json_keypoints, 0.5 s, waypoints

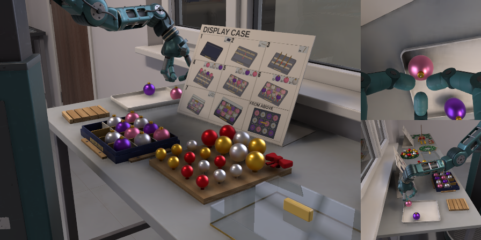R 421 -445 74, 0 0 -100, 23 97 0, 18, tips 0 -17 136, 15 9 136, -15 9 137. Base. Camera -1078 -404 449, 94 -3 -33, -4 -100 -3
{"arm": {"points": [421.1, -445.6, 194.5, 416.3, -463.7, 74.4, 425.1, -427.1, 74.5], "thumb": [0.0, -17.2, 136.4], "index": [14.8, 8.6, 136.5], "middle": [-14.8, 8.5, 136.6]}, "base": [0.0, 0.0, 0.000]}

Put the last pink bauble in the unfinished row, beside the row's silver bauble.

{"arm": {"points": [419.5, -446.2, 167.4, 414.7, -464.5, 47.4, 423.6, -427.7, 47.5], "thumb": [0.0, -17.0, 136.4], "index": [13.8, 8.5, 136.4], "middle": [-14.8, 8.7, 136.6]}, "base": [0.0, 0.1, 0.000]}
